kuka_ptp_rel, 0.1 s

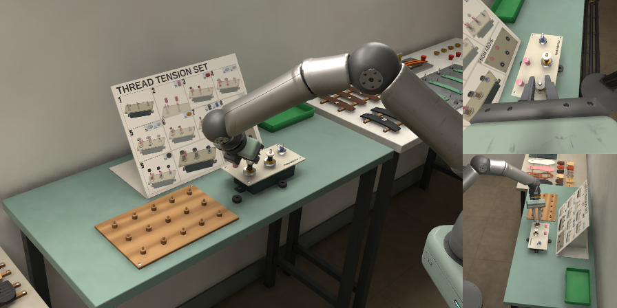R joints 17 47 -8 81 -40 72 -54, 503 -355 954, -45 -55 -70, -77 64 0, 20. Torso joints 517. Base. Camera 745 866 1685, -13 -85 -50, -99 13 4

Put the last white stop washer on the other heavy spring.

GRIP(34.6)
